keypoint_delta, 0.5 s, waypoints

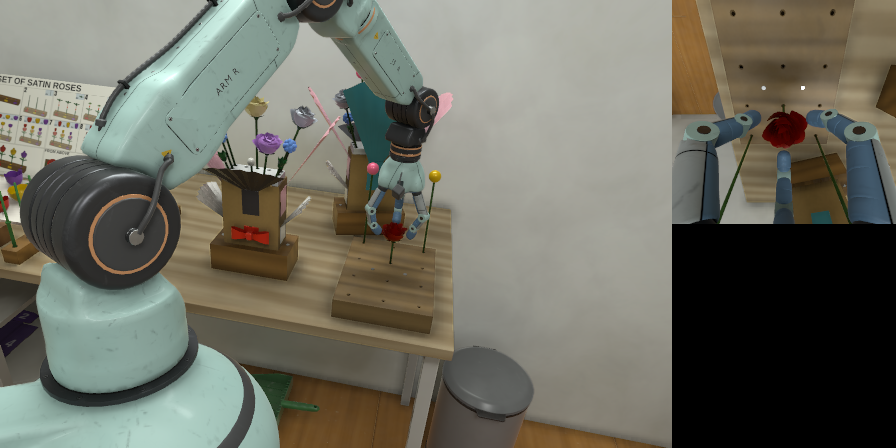R 153 478 892, 0 100 -1, -75 0 66, 59, tips 0 -38 146, 32 19 147, -33 19 146. Base. Camera 570, 3 47 88, 100 -7 0

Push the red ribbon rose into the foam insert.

R500507500503500498497500503t500501501i500500500m500500501 B500500500
